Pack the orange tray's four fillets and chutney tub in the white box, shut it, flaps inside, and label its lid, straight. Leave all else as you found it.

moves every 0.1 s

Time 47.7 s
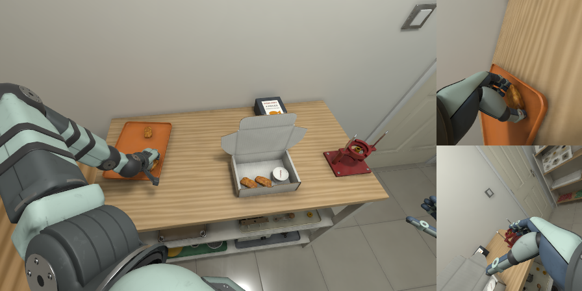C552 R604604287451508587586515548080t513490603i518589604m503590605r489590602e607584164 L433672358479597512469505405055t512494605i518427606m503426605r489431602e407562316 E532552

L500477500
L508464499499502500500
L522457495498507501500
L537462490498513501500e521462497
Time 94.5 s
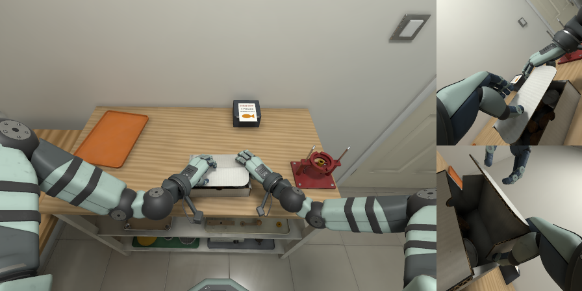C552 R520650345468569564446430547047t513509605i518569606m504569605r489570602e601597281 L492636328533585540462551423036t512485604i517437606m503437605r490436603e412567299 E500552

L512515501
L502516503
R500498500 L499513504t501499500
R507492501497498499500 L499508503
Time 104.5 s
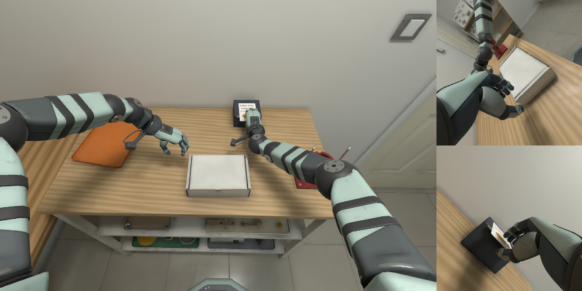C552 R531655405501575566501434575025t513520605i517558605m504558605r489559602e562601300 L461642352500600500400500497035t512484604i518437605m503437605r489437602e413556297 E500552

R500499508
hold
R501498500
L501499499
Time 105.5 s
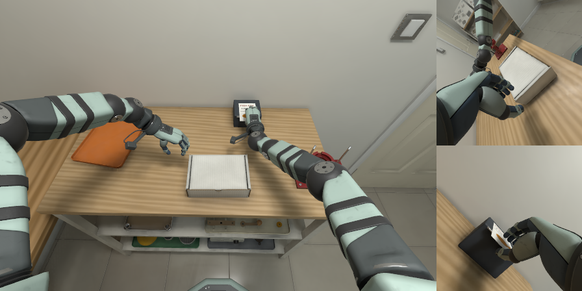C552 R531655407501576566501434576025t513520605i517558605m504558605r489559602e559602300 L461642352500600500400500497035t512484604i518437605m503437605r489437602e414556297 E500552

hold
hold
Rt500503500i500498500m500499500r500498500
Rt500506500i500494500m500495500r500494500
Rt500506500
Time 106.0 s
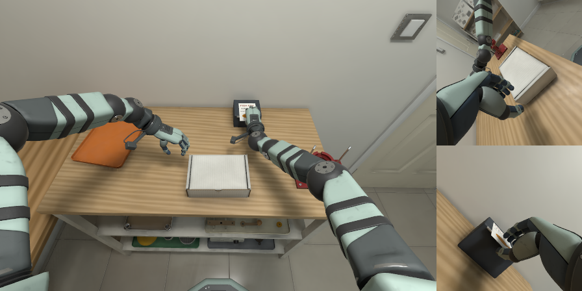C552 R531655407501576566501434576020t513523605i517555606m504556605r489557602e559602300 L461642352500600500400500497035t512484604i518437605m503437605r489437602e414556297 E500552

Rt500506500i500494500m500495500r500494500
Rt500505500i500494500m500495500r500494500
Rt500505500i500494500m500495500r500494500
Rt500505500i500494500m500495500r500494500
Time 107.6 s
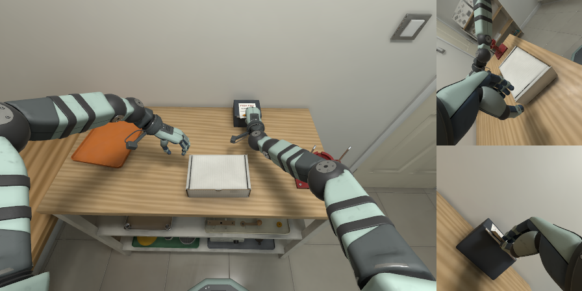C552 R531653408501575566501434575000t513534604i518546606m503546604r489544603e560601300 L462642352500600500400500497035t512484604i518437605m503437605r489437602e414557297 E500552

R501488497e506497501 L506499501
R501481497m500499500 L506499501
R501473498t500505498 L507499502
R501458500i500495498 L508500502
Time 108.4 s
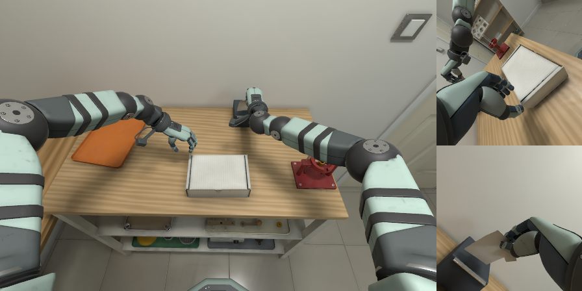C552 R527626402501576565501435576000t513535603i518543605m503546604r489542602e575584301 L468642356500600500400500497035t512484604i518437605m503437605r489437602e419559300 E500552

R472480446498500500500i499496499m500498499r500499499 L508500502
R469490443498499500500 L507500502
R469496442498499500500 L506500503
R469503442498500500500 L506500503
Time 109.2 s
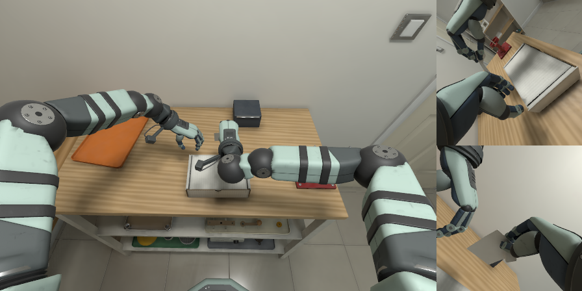C552 R502625356500579561500439579000t512535603i517543605m503546604r489541601e576588300 L473643359500600500400500497035t512484604i518437605m503437605r489437602e424561302 E500552

R484511470499500500500 L503500501
R492506484 L502500500
R498502494499500500500
hold
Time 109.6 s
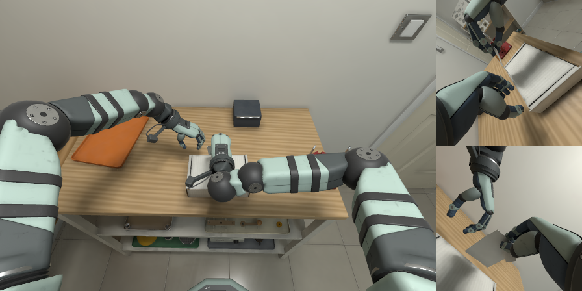C552 R498629349500580560500440580000t512535603i517543605m503546604r489541601e572591301 L474643360500600500400500497035t512484604i518437605m503437605r489437602e425561303 E500552

hold
hold
hold
R500500499t501504499m500497498
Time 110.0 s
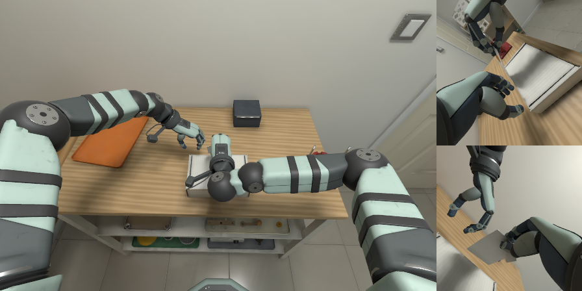C552 R498629349500580560500440580000t512535603i517543605m503546604r489541601e572591301 L474643360500600500400500497035t512484604i518437605m503437605r489437602e425561303 E500552

R500500500
hold
hold
hold
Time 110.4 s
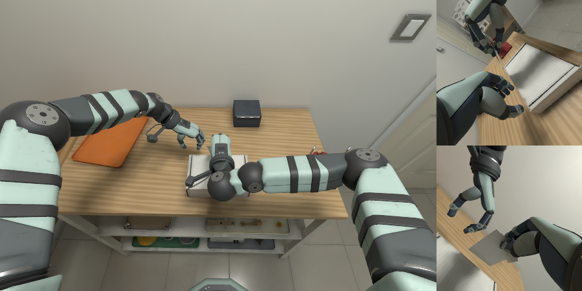C552 R498629349500580560500440580000t513534604i517543605m503545603r489541601e572591301 L474643360500600500400500497035t512484604i518437605m503437605r489437602e425561303 E500552

R500508498 L501501498
R500517497 L502503499
R500520496500501500500 L503504499
R500519494 L503504500
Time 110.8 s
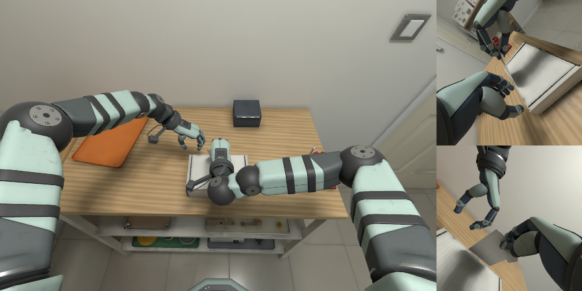C552 R498635348500580560501440580000t513534604i517543605m503545603r489541601e570590302 L474644360500600500400500497035t512484604i518437605m503437605r489437602e426562303 E500552

R500517489 L503504500
R500515485t501508497i500495498m500501501 L503503499
R500514484 L503503499
R500514485 L505502499
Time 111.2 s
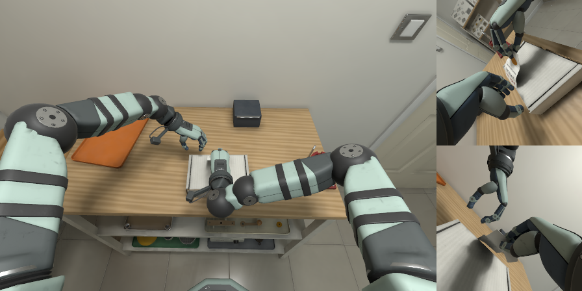C552 R497642343500580560501440580000t513534604i517543605m503546604r489541601e566590303 L475646360500600500400500497035t512484604i518437605m503437605r489437602e427564304 E500552

R500511490m500499500 L515502498
R500507493 L527502497
R501506495 L538504496
R501506495 L543506495
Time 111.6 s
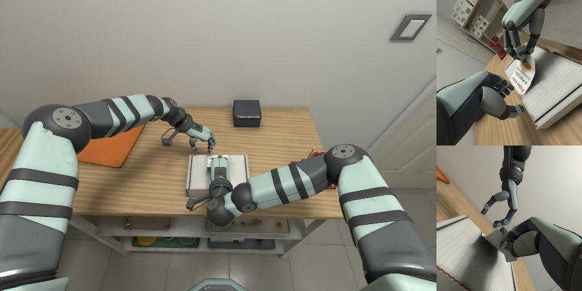C552 R497646340501580560501440580000t513535604i517543605m503546604r489541601e564590303 L485648360500600500400500497035t512484604i518437605m503437605r489437602e433565305 E500552

R501506495t500506498m501498499 L537509493
R501505495 L525510492
L512507494
hold
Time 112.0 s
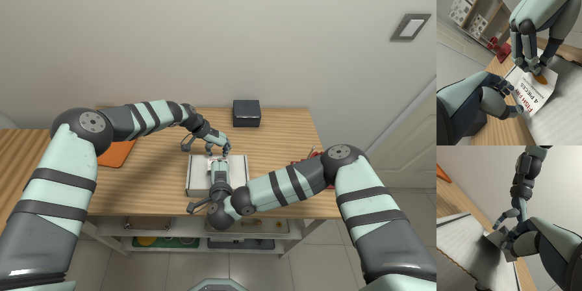C552 R497648339500580560501440580000t513535604i517543605m504545604r489541601e562591303 L497652357500600500400500497035t512484604i518437605m503437605r489437602e439568306 E500552

hold
R500500499
hold
R499500498501503500500
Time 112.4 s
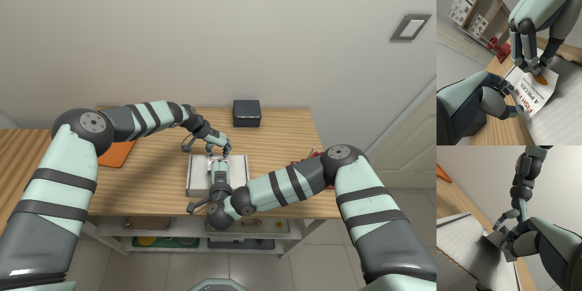C552 R497648339500580560501440580000t513535604i517543605m504545604r489541601e562591303 L497652357500600500400500497035t512484604i518437605m503437605r489437602e440568306 E500552

R499501498501506500500
R498501497500506500500
R498501497500505500500t501506498i500496498m500497498
hold
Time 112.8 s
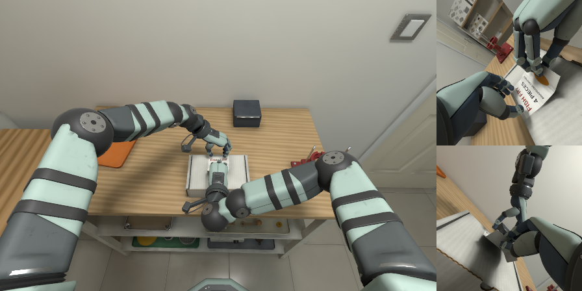C552 R497649338505580560508440580000t513534604i518543605m504545604r489541601e561595302 L497652357500600500400500497035t512484604i518437605m503437605r489437602e440568306 E500552

hold
R501499499500501500500
hold
hold
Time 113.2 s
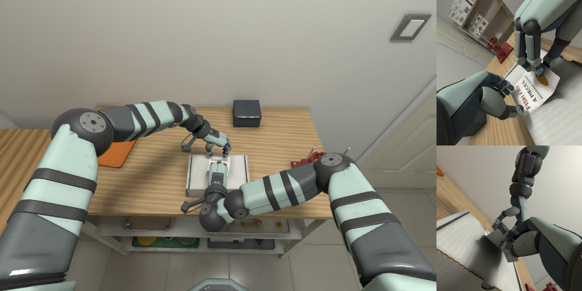C552 R497649338506580560509440580000t513534604i518543605m504545603r489541601e560596302 L497652357500600500400500497035t512484604i518437605m503437605r489437602e440568306 E500552

R500500499500497500500
R501500499500495500500
R502500499500495500500
R502500499500495500500
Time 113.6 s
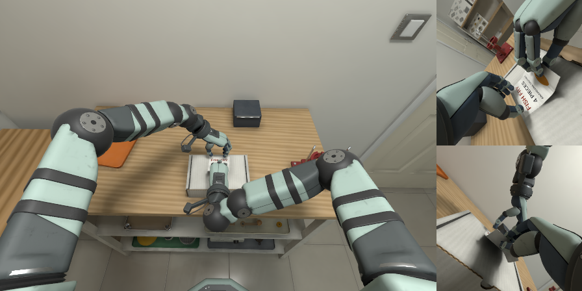C552 R497649338503580560505440580000t513534604i518543605m504545603r489541601e561593303 L497652357500600500400500497035t512484604i518437605m503437605r489437602e440568306 E500552

hold
hold
hold
R500500498 L500506493
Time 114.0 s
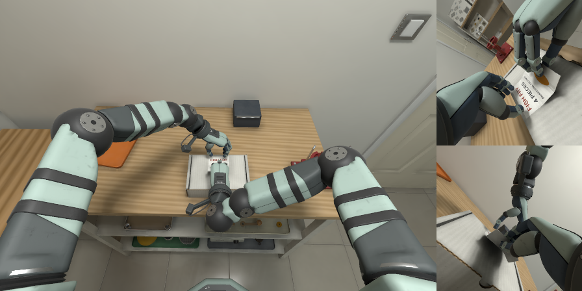C552 R497649338501580560502440580000t513534604i518543605m504545603r489541601e562592303 L497652357500600500400500497035t512484604i518437605m503437605r489437602e440568306 E500552

R501501498 L500512489
R500501498 L499513491
L500509495
R500500499 L500507498
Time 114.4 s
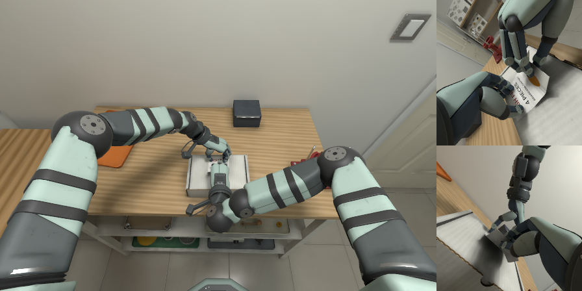C552 R497650338502580560502440580000t513534604i518544605m504545603r489541601e561592303 L497657355500600500400500497035t512484604i518437605m503437605r489437602e439570306 E500552

L500506498
L499505498
R500500499 L499505498m500499501
hold
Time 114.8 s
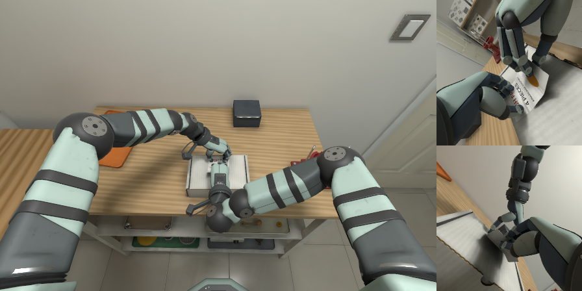C552 R497650338502580560502440580000t513534604i518544605m504545603r489541601e561592304 L497657355501600500400501497034t512484604i518437605m503438604r489437602e439571307 E500552

Lt501500500
Rt501504499i499497499 Li499499500m501498501
Rt500501500i500499500m500499500 Lm501498502
Rt500499500i500501500m500501500 Lm501497502
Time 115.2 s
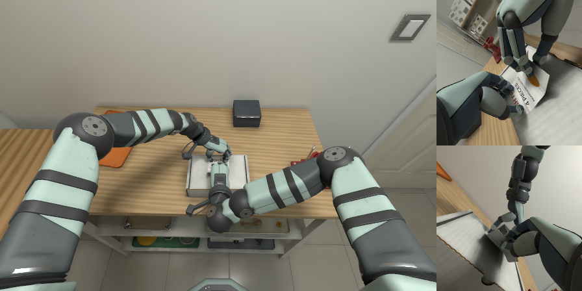C552 R497650338502580560502440580000t513534604i518544605m504545603r489541601e561592304 L497657355501600500400501497034t513484604i518437605m504438604r489437602e439571307 E500552

Rr500501500
Rt500499500i500501500m500502500r500502500
Rt500499500i500501500r500502500
Rt500496500i500503500m500503500r500504500 Lm500496502
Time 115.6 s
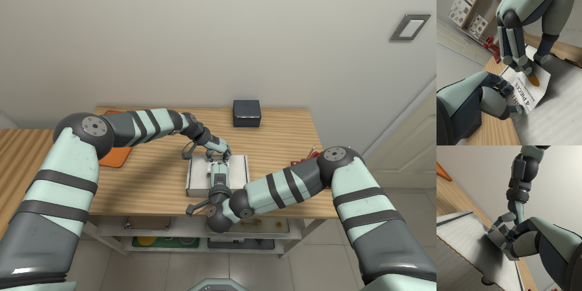C552 R497650338502580560502440580000t513533604i518545605m504546603r489542601e561592304 L497657355501600501400501497034t513485604i517437605m504438604r489437602e439571307 E500552

Rt500493500i500507500m500505501r500507500 Lt500500501
Rt500492500i500507500m500505501r500508500 Li501499501m500496503
Rt500493500r500508501 Lm500495503
Rt499495500m499502501 Li500501500
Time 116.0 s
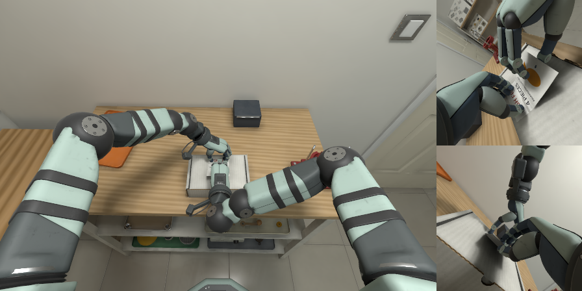C552 R497650338502580560502440580014t513525604i518552605m504551604r489551601e561592304 L497657355501600501400501497034t513484605i518436606m504438605r489437602e439571307 E500552

Rt499496500 Lm499495502
R500498498 Lm499494502
R500494493497500500500m500501500 Lt500501499
R500490489494500500500t500502500 L499506498
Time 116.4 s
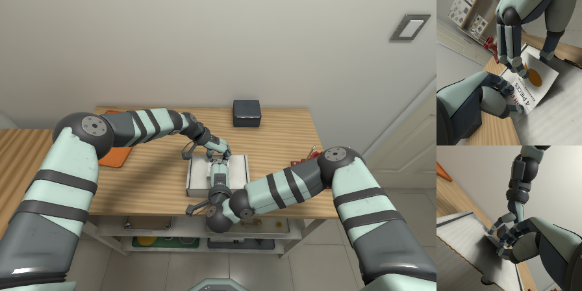C552 R497649337502581559502441581018t512522604i518553605m503553605r489553602e563593303 L497657355501600501400501497034t513484605i517437605m503438605r489437602e439571307 E500552

R502489489493498500500t500503500 Lm500494502
R504490491493495499500
R508493495494490499500t500502500 Lm500493502
R511496498495485499500
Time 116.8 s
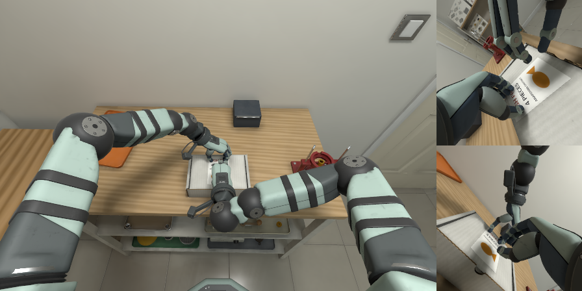C552 R498645333498586550495450586015t513525604i518553605m503553605r489553602e572595301 L497657355501600501400501497035t513485604i517437605m503438605r489437602e439571307 E500552

R513497500496482499500 Lt500499501
R513498499496481498500
R513499500495481498500e500430504 Li501499500m500492503
R514499501494481498500e494432499
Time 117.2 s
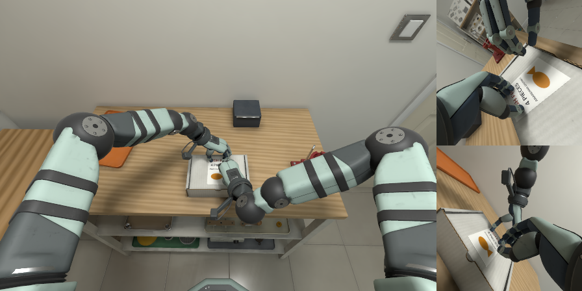C552 R503645333488589543471455584015t513525604i518553605m503553605r489553602e576572302 L497657355500600501400500497035t513485605i518437605m503437605r489437602e439571307 E500552

R516498502494482498500
R516498501495482498500 Lt500500499m499493502
R515499500495482499500 Li499501500
R513499501496482499500
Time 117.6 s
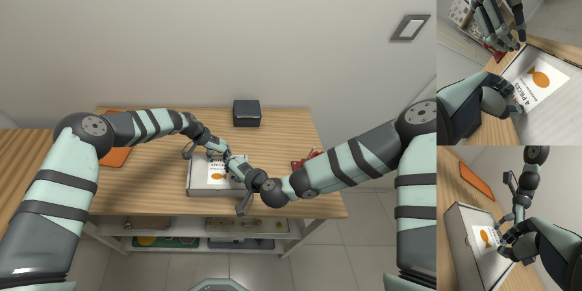C552 R509644333480593532448462576015t513525604i518553605m503553605r489553602e580556298 L497657355501600501400501497035t513484604i518436605m503437605r489437602e439571307 E500552

R511499501496485499500
R508499500497489499500 L499504498
R510498502498491498500 L499498494e495500500
R514498504498490498500 L499492489m500492503e493494499
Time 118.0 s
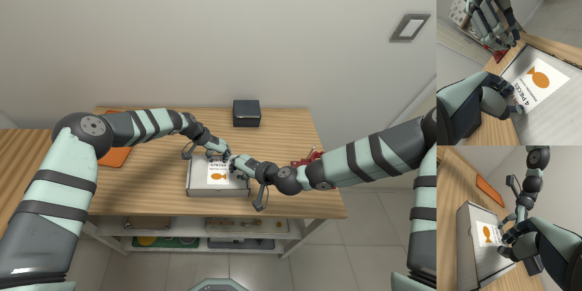C552 R513643333477594524434466567015t513525604i518553605m503553605r489553602e585553295 L497657354500600501400500497035t513484604i517437605m503435606r489437602e437571307 E500552

R520496506497488497500 L500492481
R525495506497486496500 L500496478m501503499
R527495506497485495500 L499503481m501506498
R525495507497486496500 L499506488m500506498
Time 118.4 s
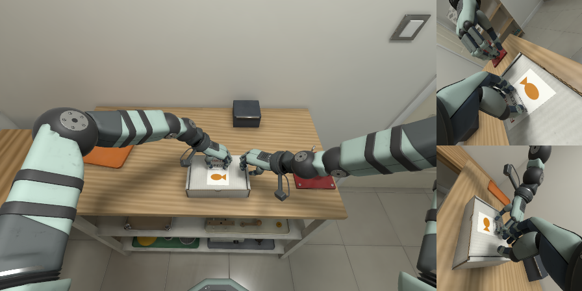C552 R523642335478596516420473553015t513525604i518553605m503553605r489553602e588549290 L497656347500600500400500497036t513484604i517437605m503434607r489437602e433567306 E500552

R520497507497488497500 L499508493
R515497505497491497500 L499507495
R514493504497494495500 L498498489
R514488504497496494500 L497491481
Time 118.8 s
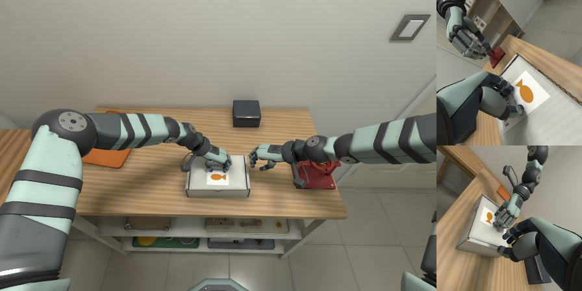C552 R530641338481598509412479542015t513525604i518553605m503553605r489553602e589546288 L496658344500600500400500497034t513484604i517437605m503437605r489437602e431567305 E500552

R517484505497496492500 L498493478
R519482506497495491500 L499501478
R517484506497496492500 L499508484
R513489504497497494500 L500509492
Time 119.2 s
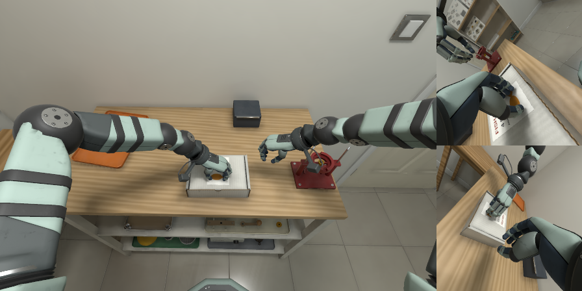C552 R539634340492600503408491537015t513525604i518553605m503553605r489553602e587539287 L496657336500600500400500497034t513484604i517437605m503437605r489437602e428565305 E500552

R507493503 L500507496
hold
R500499499500500499500 L498504497i501499500
Lt500500501m501498501
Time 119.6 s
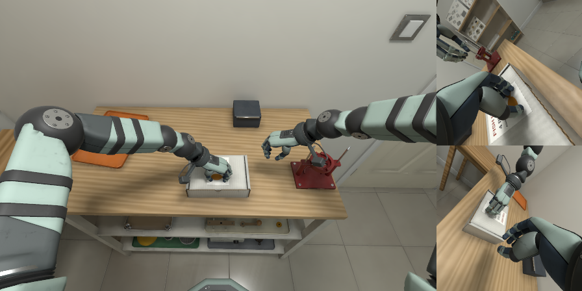C552 R541633341495600502407495536015t513525604i518553605m503553605r489553602e586537286 L497658336501600501400501497033t513484604i517438605m503438605r489437602e428565304 E500552

Rt500497500i500503500m500503500r500503500 L498501498t500502501i501497500m501496501r500498500
Rt500494500i500507500m500506500r500507500 L497489498t500507501i500492500m501491501r500495500
Rt500491500i500510500m500509500r500509500 L494474499499499500500t500511500i500492500m500488500r500493500
Rt500489500i500511500m500511500r500511500 L477464503500495499500t500507500m500493500
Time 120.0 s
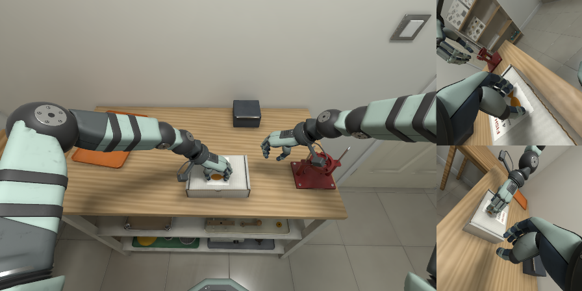C552 R541633341495600502407495536026t513520604i518559605m503559605r489560602e585537286 L496653335500600500400500496047t513490605i518431605m504430605r489432602e426561303 E500552

R499499498t500489500i500511500m500511500r500511500 L458465506501491499500t500502500i500498500m500499500e462480482
Rt500491500m500508500r500508500 L444471508501489498500e454486477
L438476509500488498500e455490474
L439479509500488498500
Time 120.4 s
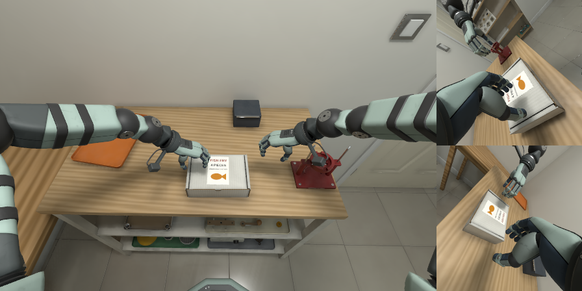C552 R541632341495600502407495536048t512509604i518570605m503570605r489570602e586537286 L475640339503600501402503481050t513492605i518429605m504429605r489429602e408553294 E500552

L444482509500488498500
L455484507500490499500
L467488505500493500500
L483493502500496500500
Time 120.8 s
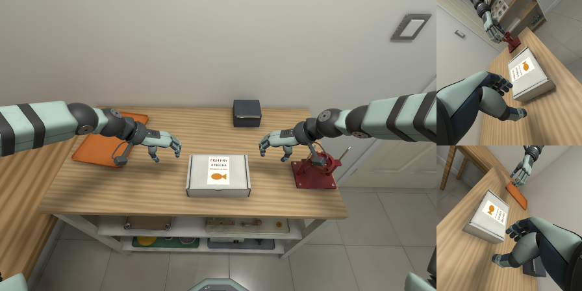C552 R541632341495600502407495536050t513508604i518570605m503570605r489571602e586537286 L456634342505600502406505467050t513492605i518429605m504429605r489429602e397551284 E500552

L495498500
hold
hold
hold
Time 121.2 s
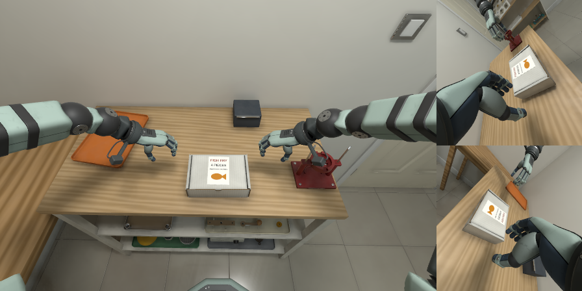C552 R541632341495600502407495536050t513508604i518570605m503570605r489571602e586537286 L454633342505600502406505466050t513492605i518429605m504429605r489429602e396551283 E500552

hold
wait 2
L501499499
hold
hold
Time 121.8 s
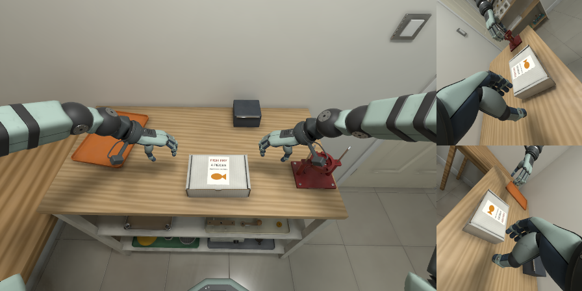C552 R541632341495600502407495536050t513508604i518570605m503570605r489571602e586537286 L454633342505600502406505466050t513492605i518429605m504429605r489429602e396551283 E500552

hold
hold
hold
hold
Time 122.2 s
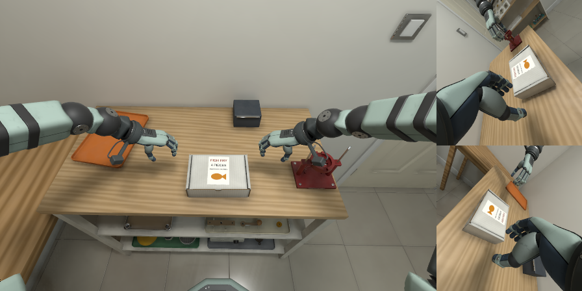C552 R541632341495600502407495536050t513508604i518570605m503570605r489571602e586537286 L454633342505600502406505466050t513492605i518429605m504429605r489429602e396551283 E500552

hold
hold
hold
hold
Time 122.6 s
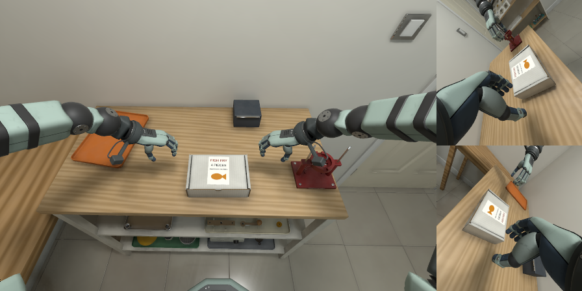C552 R541632341495600502407495536050t513508604i518570605m503570605r489571602e586537286 L454633342505600502406505466050t513492605i518429605m504429605r489429602e396551283 E500552

done
